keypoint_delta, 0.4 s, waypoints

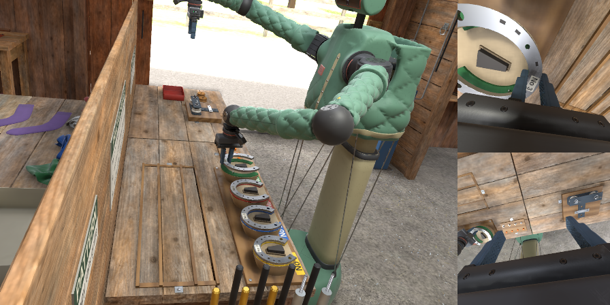R -135 294 1808, 0 100 0, -19 0 98, 110. L 95 719 1367, -1 100 0, -93 -1 -36, 21. Base. Camera 1664, 7 44 89, 99 -15 0

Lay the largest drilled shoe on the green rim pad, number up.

R501500501 L499509500523500509483499494 B500500500
